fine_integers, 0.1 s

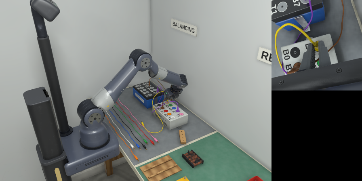R 634 129 112, 2 58 -82, 100 -3 0, 11. Base. Camera -210 -995 966, 41 77 -49, 87 -49 -4
63399,12850,11162,-19031,-18440,-6063,1051,0,0,0

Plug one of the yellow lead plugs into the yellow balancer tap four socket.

63440,12887,10735,-19041,-18445,-6080,2,9,3,-4
